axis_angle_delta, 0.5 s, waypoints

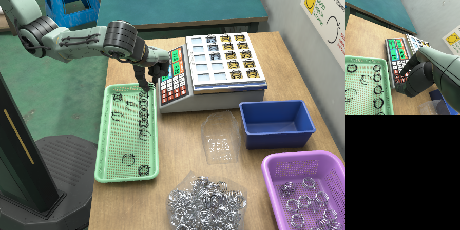R 120 -522 139, -1 0 -100, 99 -13 -1, 13, tips 20 34 148, 20 79 151, 8 53 78, -13 50 69. Base. Camera -580 -956 822, 62 33 -71, 43 -90 -4

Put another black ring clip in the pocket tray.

position: 8.4 -7.4 3.7; rotation: -0.78 -0.61 0.14 0.4; gripper: 0.0; thumb: 0.1 0.7 -0.2; index: 0.1 -0.7 -0.1; middle: 0.0 0.0 0.0; ring: 0.0 0.0 0.0
base: 0.0 0.0 0.0
